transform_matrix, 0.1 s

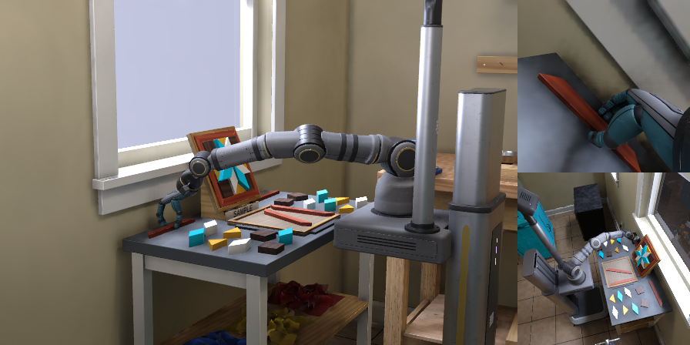R 664 265 16, 0 0 -100, 100 3 0, 33, tips 12 17 104, 18 62 105, 3 62 106. Base. Camera -568 1890 527, 49 -85 -17, -87 -50 1
matrix: -0.027 1.000 0.002 0.664 1.000 0.027 -0.002 0.265 -0.002 0.002 -1.000 0.016; gripper: 0.033; thumb: 0.012 0.017 0.104; index: 0.018 0.062 0.105; middle: 0.003 0.062 0.106
base: 0.000 0.000 0.000

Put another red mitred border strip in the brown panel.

matrix: -0.028 1.000 0.002 0.664 1.000 0.028 -0.002 0.265 -0.002 0.002 -1.000 0.016; gripper: 0.029; thumb: 0.012 0.019 0.104; index: 0.018 0.060 0.105; middle: 0.003 0.058 0.105
